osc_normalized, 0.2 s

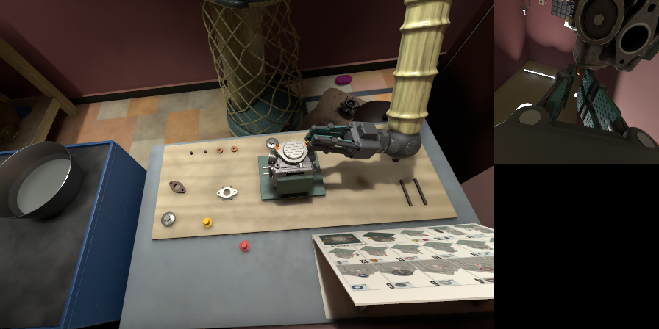R 654 -521 186, -69 -68 24, 70 -71 1, 16. Camera 785 -843 670, -39 29 -87, 74 67 -10

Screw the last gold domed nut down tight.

[0.026, 0.023, 0.037, 0.063, -0.002, -0.002, 0.72]
